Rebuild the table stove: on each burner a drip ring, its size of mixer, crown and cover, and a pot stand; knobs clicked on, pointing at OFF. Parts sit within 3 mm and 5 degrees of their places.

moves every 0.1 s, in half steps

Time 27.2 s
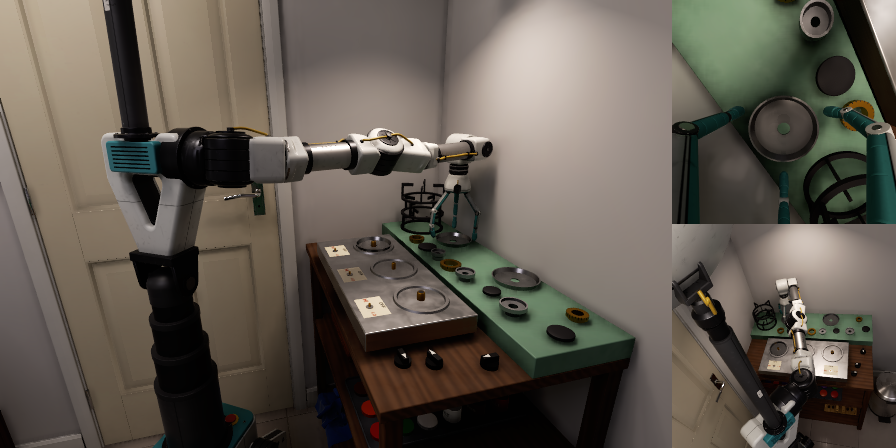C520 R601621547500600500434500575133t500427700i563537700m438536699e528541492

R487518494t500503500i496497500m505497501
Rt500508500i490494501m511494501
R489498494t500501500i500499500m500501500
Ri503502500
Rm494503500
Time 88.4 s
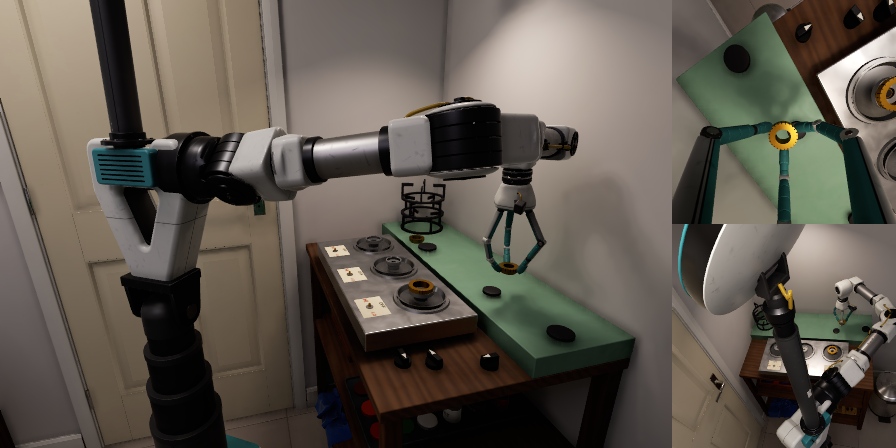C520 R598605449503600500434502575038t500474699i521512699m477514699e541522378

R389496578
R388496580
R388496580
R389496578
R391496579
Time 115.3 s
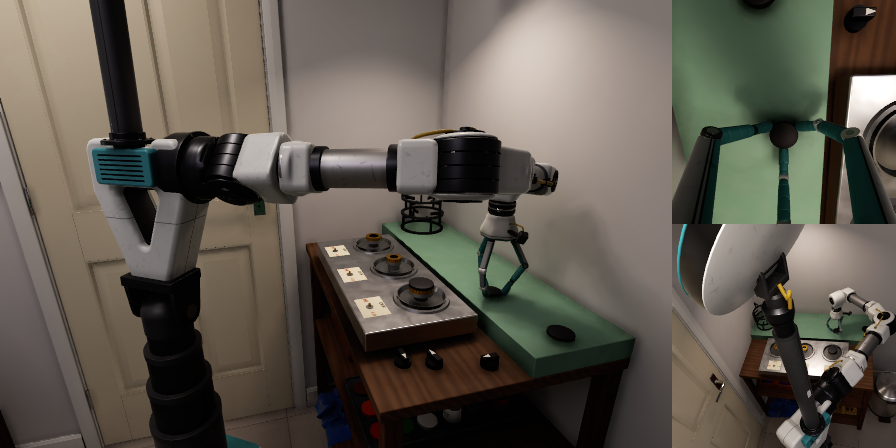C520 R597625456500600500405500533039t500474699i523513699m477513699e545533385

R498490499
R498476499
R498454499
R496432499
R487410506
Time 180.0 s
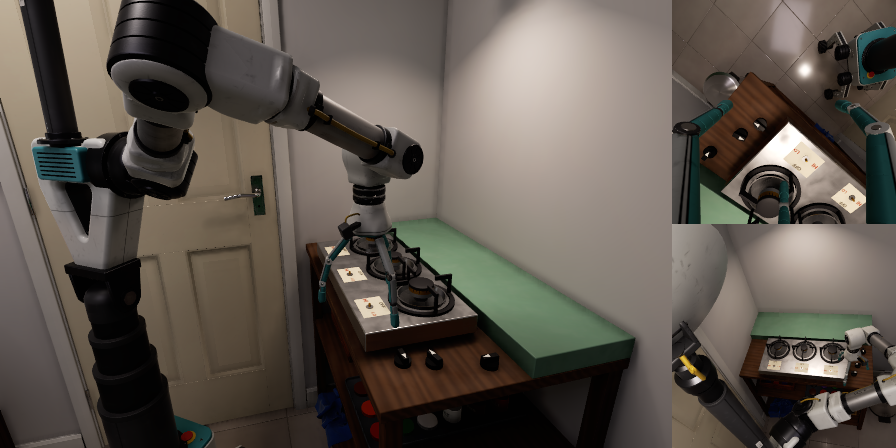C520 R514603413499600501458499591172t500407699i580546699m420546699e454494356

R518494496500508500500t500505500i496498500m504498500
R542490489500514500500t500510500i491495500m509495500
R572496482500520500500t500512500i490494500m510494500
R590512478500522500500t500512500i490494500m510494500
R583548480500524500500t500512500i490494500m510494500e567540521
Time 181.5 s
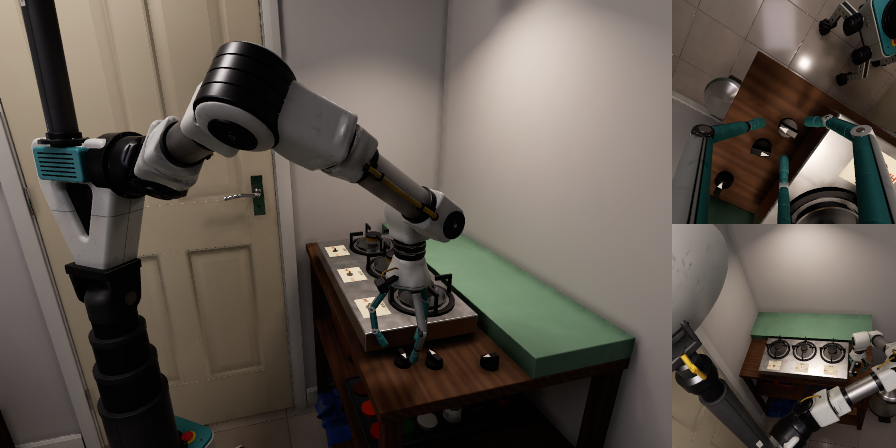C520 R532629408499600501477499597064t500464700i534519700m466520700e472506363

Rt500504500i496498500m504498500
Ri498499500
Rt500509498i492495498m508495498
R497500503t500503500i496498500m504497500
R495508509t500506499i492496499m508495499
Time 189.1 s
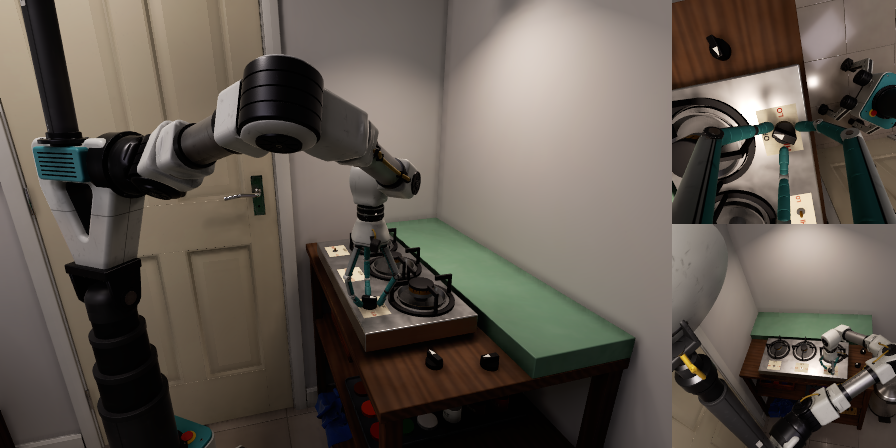C520 R518621442499600501416499554042t500474699i524514700m476514700e481509370

R498498499500564500500
Rt500498500
hold
hold
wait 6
Rt500504500i495497500m504498500
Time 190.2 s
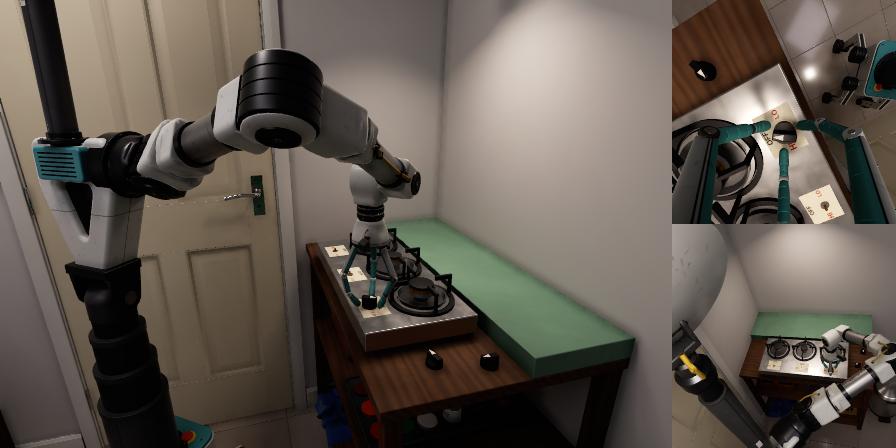C520 R518621442499600501429499570046t500471699i525514700m475515699e481507371

hold
Rt500504500i495497500m504498500
Rt500504500i495497500m504498500
Rt500504500i495497500m504498500
Rt500504500i499500500m504497500
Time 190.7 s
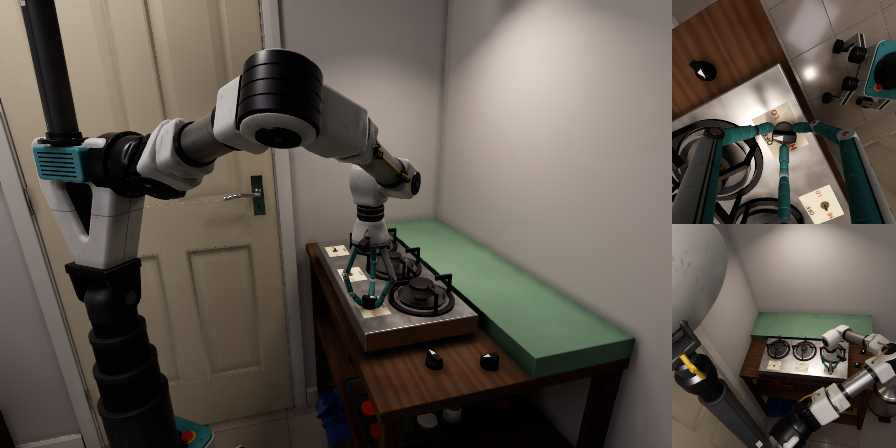C520 R518621442499600501429499570032t500477699i518511700m481511700e481507371

Rt500499500m500499500
R498498499t500507498i489494496m509495497
Rt500514496i480488493m517490494
Rt500513496i483490494m514492495
Rt500510497i484492495m515490495
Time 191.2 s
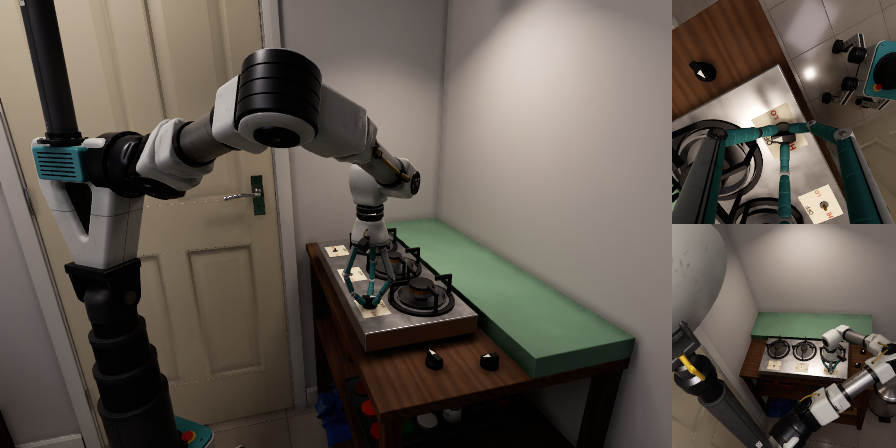C520 R517621442499600501429499570022t500483697i515506698m484511699e481507370

Rt500508497i483493494m516489494
R500500500498486499500t500510497i481492493m518488493
R500500500498462499500i480491492m519488492e503514497
R500500500501436498500t500512496i479491491m520487491
R500500500501422498500t500513496i477490491m522486491
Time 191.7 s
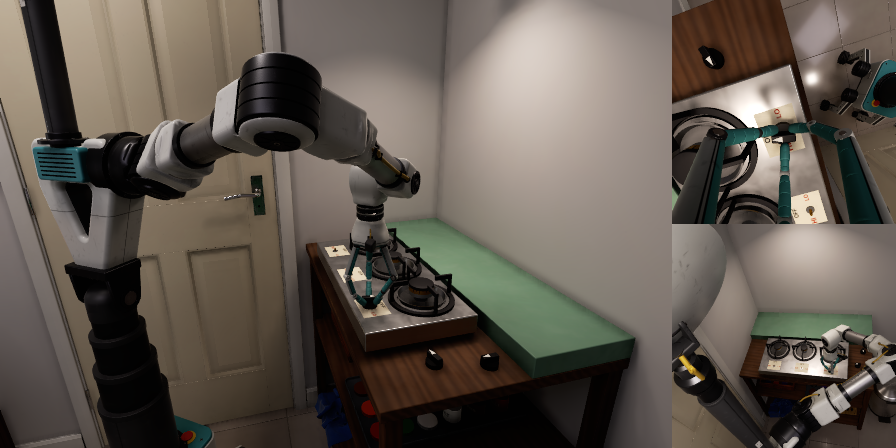C520 R517621442499600501415499553022t500483697i515506698m484511699e481508370

R500500500501432498500
R499500502500456500500
hold
R499500502500492500500
hold
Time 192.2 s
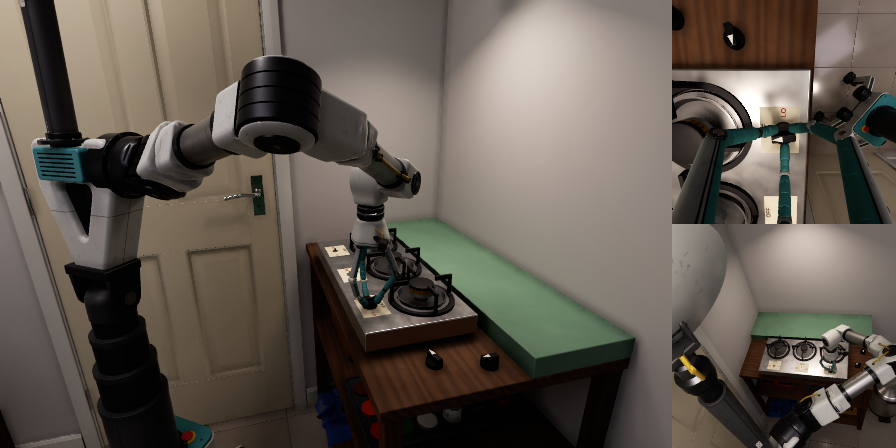C520 R518621442499600501405499530022t500483697i515506698m484511699e481509370

hold
R497498501500510500500
R497498501500520500500
R497504501500520500500
R497512501
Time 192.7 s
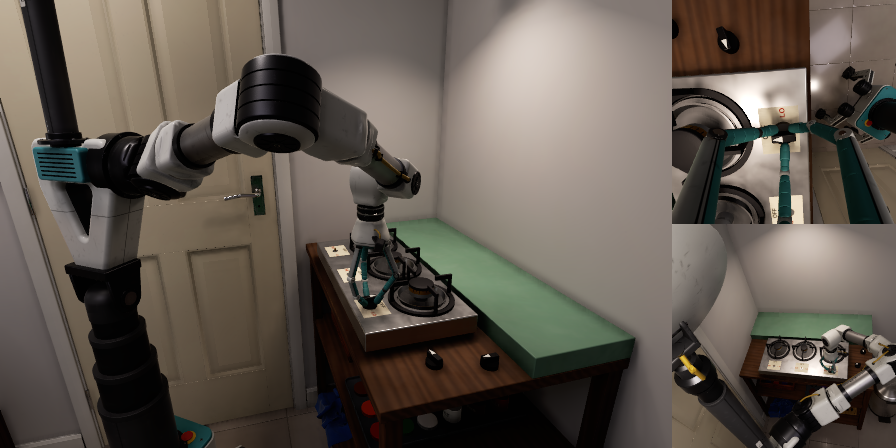C520 R517621442499600501408499538022t500483697i515505698m484511699e481509370

R497518501
R497526501
R498532499498500499500
R499538502
R500544500
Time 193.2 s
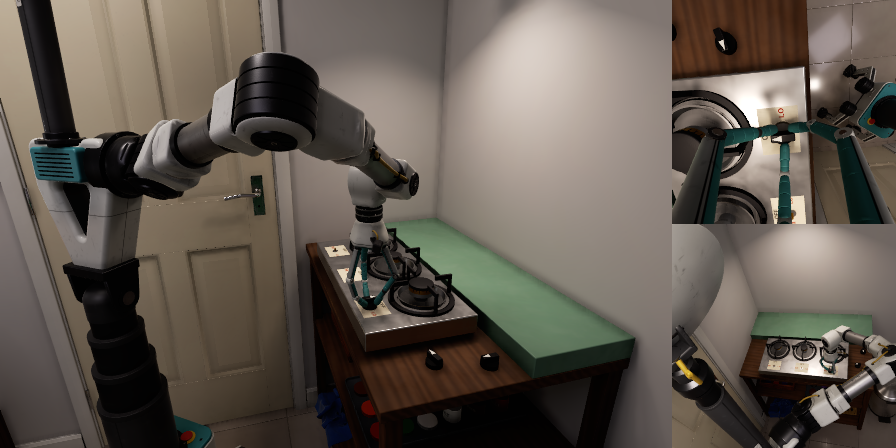C520 R517621442500600501408500540022t500482697i516504697m484510697e481509370

R500550500e520526511
Re516524508
R500544500
R500522500
R500500500
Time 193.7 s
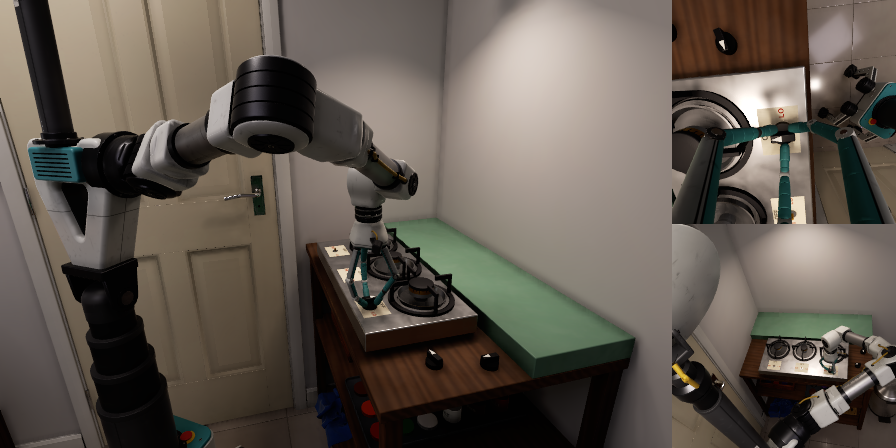C520 R517621442500600501408500540023t500482697i516505697m484511697e481510370

R500494500
hold
hold
hold
R499494502i477490491
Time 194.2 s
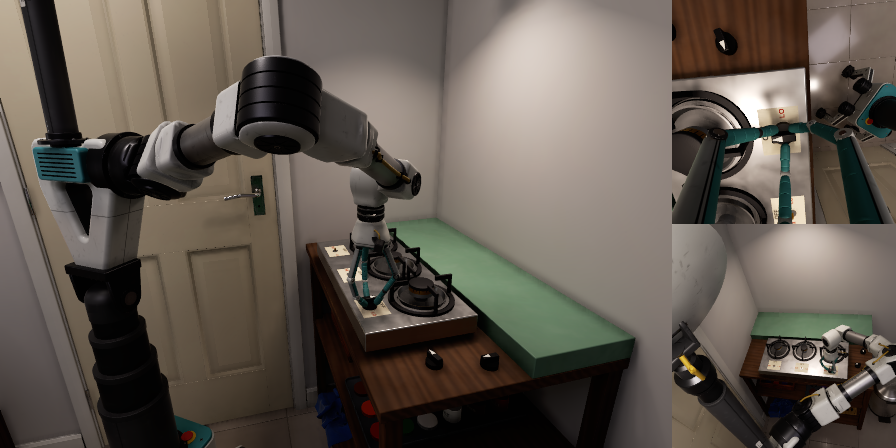C520 R518621442499600501408498539022t500484697i515506698m484511698e481509370

Rt500506498i485495495m514490495
R497492501t500494500i501504499m499498499
R497488501t500485502i511510501m489504501
R497482501t500484502i513512501m487505501
R496476501i512511501
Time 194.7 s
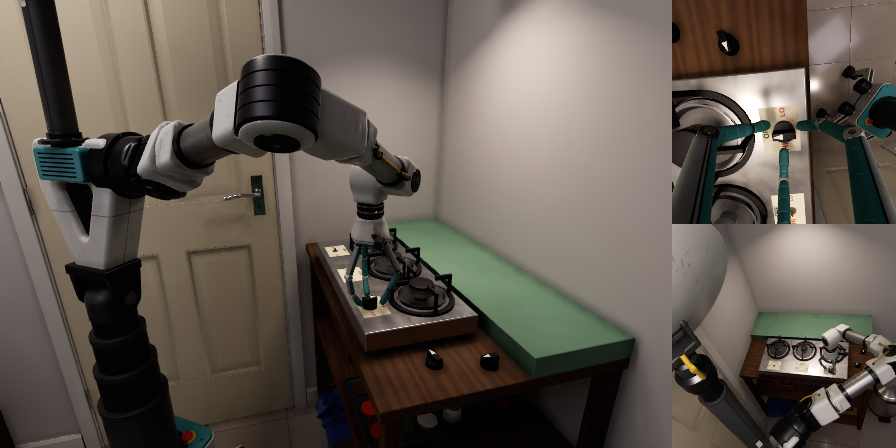C520 R518619442499600501408499539050t500468699i526516699m473515699e480508370

R497464501t500498500i505503500m497502500
R498452499i500499500
R501442496
R505436491500494500500e482492485
R515436482500466500500e480500478
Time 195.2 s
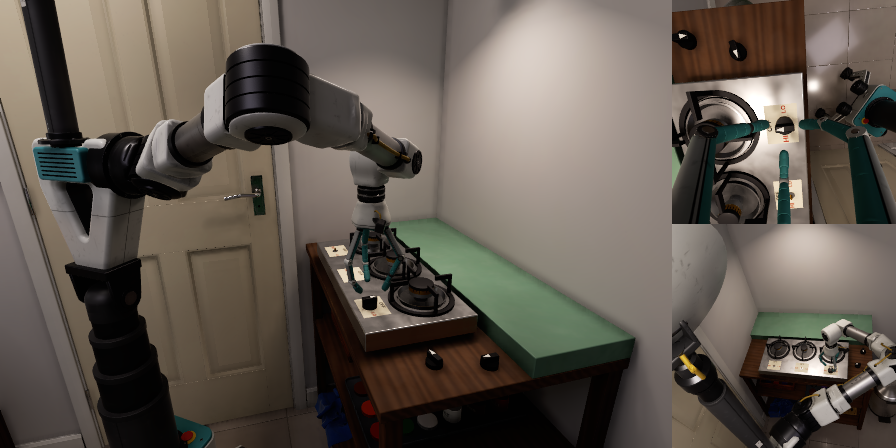C520 R518609441499600500407499538052t500467699i528516699m472516699e477506368

R524442472502430501500e481508476
R533458460502402501500e484516478
R540474450501388498500e486520478
R543488447501384498500e491524482
R546494446501380498500e494526485
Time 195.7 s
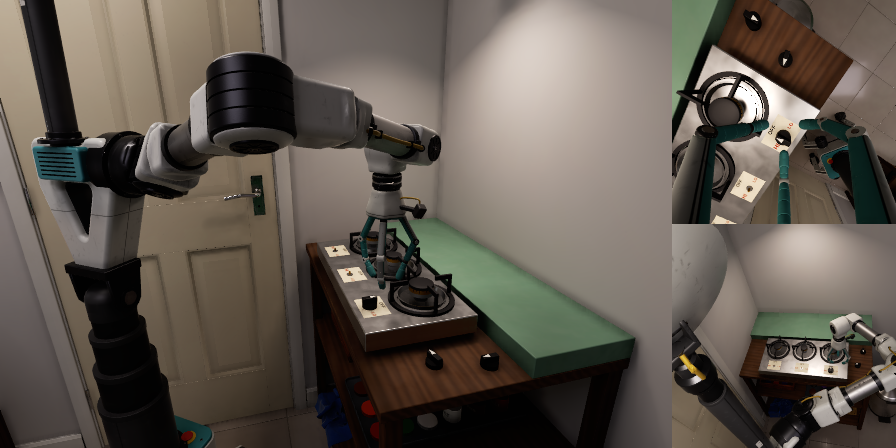C520 R526602432499600501405500469052t500467699i528516699m472516699e473508363

R548496447501380498500e498528489
R548498447501380498500e499530489
R548498447501380498500e501528492
R546498446501380498500e503528492
R546498446501380498500e504528495
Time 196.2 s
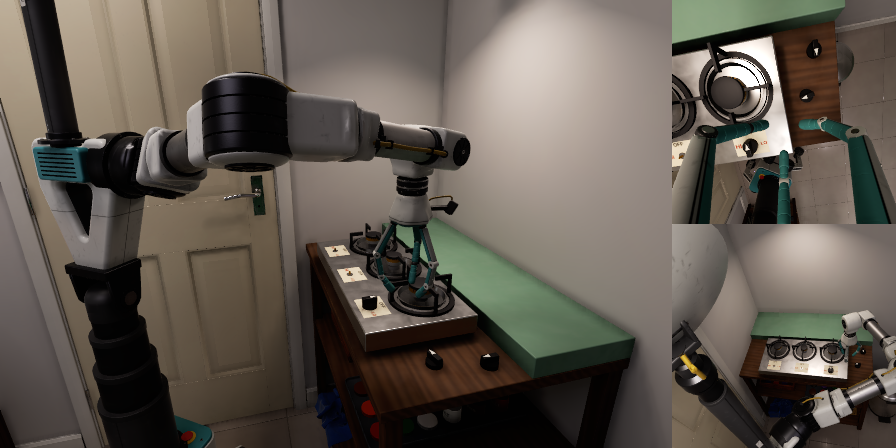C520 R537603421499600501461501408052t500467699i528516699m472516699e472513360

R546500446501380498500e506528496
R545506448501380498500e509528499
R545514450501380498500e512530502
R538528456501380498500e514532503
R531542464501382498500e517534506
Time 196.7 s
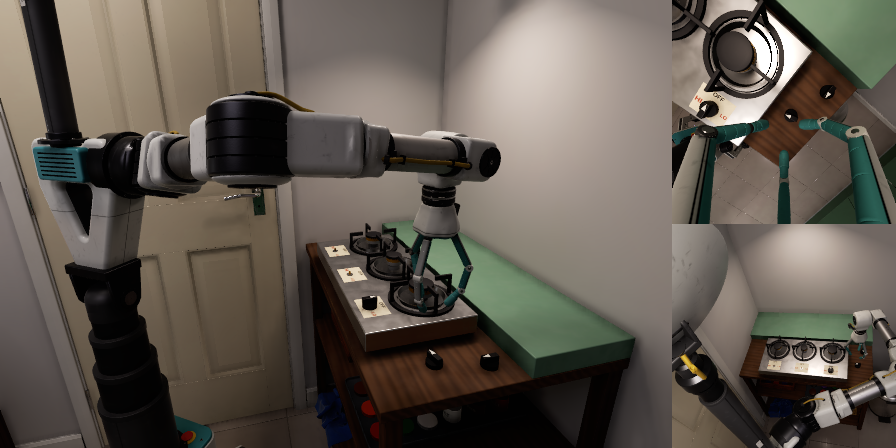C520 R546606411499600501544502410052t500467699i528516699m472516699e473519359

R521554475501388498500e515534505
R512564485501402498500e516532508
R504568495499432497500e516530508
R498568499
R497564501
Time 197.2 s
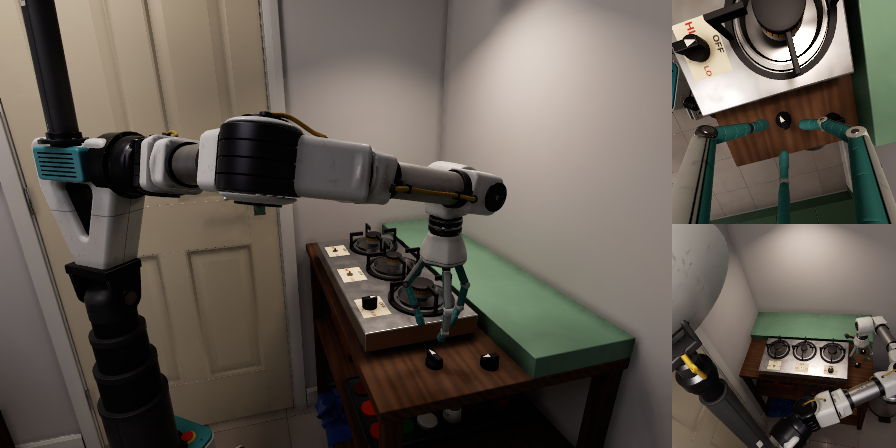C520 R548619408499600501583501445052t500467699i528516699m472516699e475524360

R497560501
R497548501
R497538501
R497524501
R497512501
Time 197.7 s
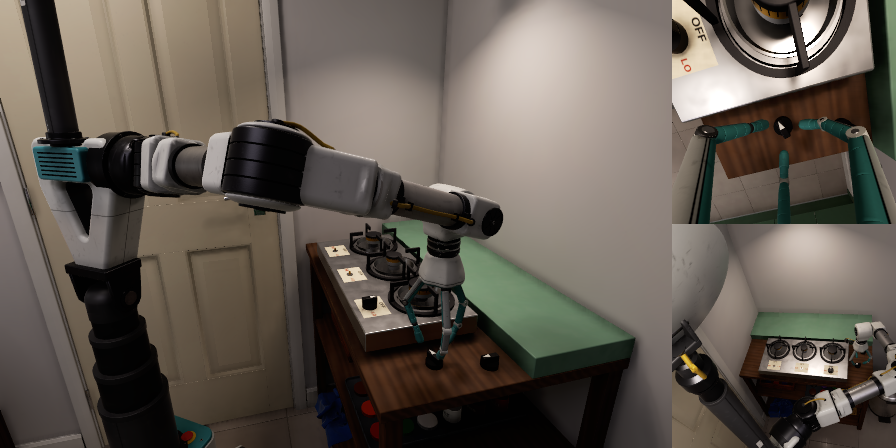C520 R548629408499600500584501445052t500467699i528516699m472516699e477526361

hold
R496500501
hold
hold
hold
R496508499500502500500
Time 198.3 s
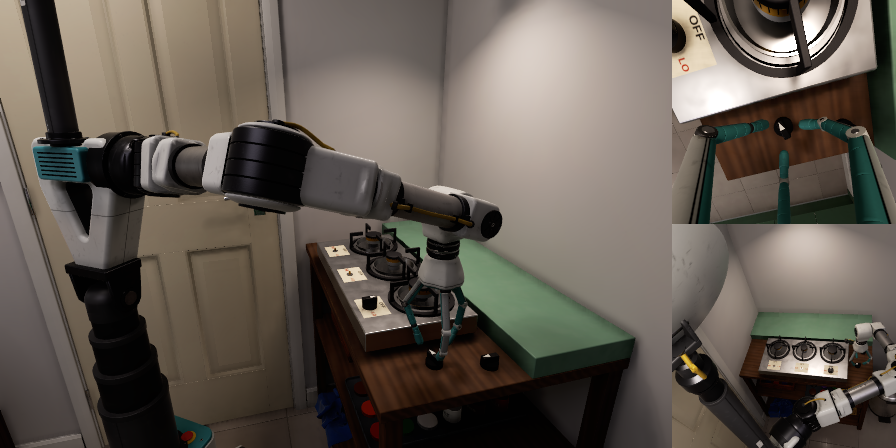C520 R548629408500600500584501445052t500467699i528516699m472516699e477526361

R494520498500504500500
R494530498
R496532501
R497528501500502500500e512520508
R497522501
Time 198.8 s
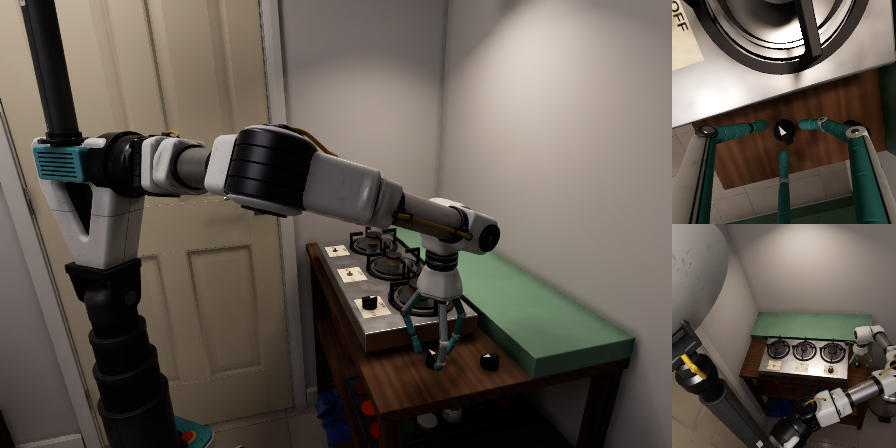C520 R548635408499600500583501444052t500467699i528516699m472516699e478528362

hold
hold
hold
hold
Rt500504500i496498500m504498500
hold
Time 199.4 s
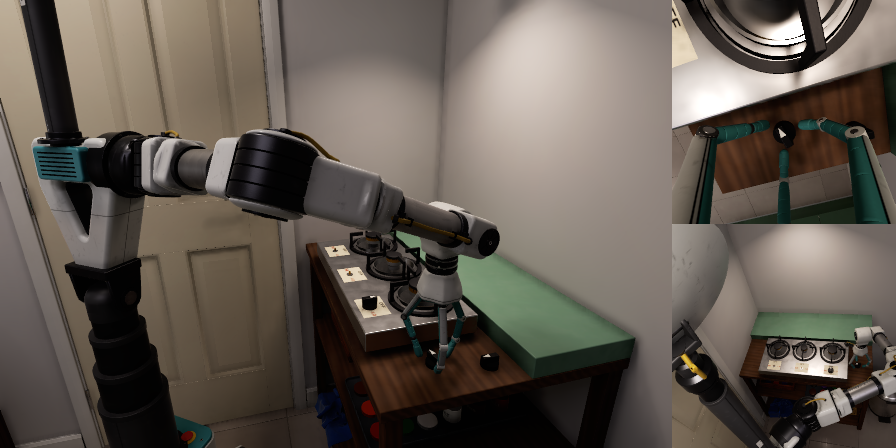C520 R548637408499600500582501443047t500470699i526515699m474515699e478529362

Rt500504500i496498500m504498500
Rt500504500i496498500m504498500
Rt500504500m503498500
Rt500504500i497498500m503498500
Rt500504500i497498500m503498500
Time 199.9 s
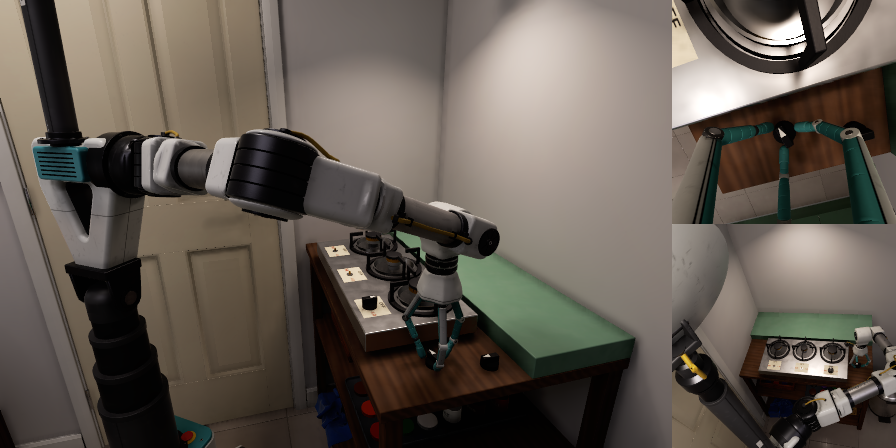C520 R548637408499600500582501443035t500477699i521512699m479512699e478529362

Rt500504500i497498500m503498500
Rt500504500i497498500m503498500
Rt500504500i501500500m504498500
Rt500502499i497498499m503499499
Rt500506498i490494497m507496498
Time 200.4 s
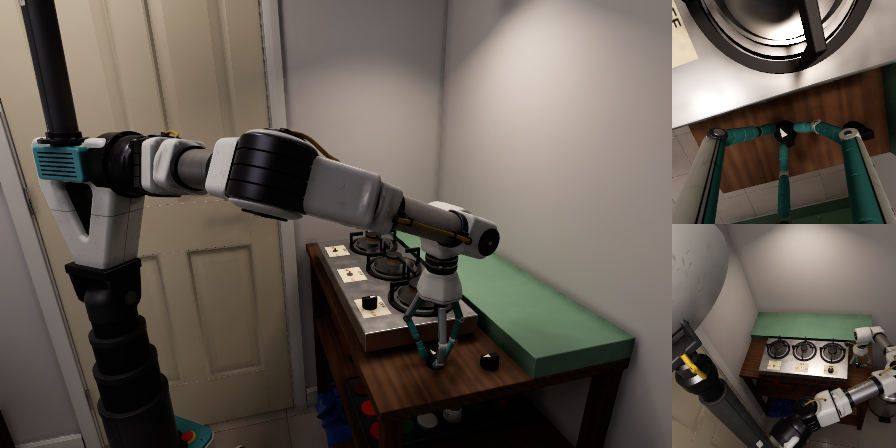C520 R548637408499600500582501443028t500481699i519511699m483510699e478529362

R499492502i490494497
R497478501t500505499m507496498
R497458501t500506499i491495498m508496498
R498432499t500506498i489494497m509496497
R498408499t500506498i488493496m509496497
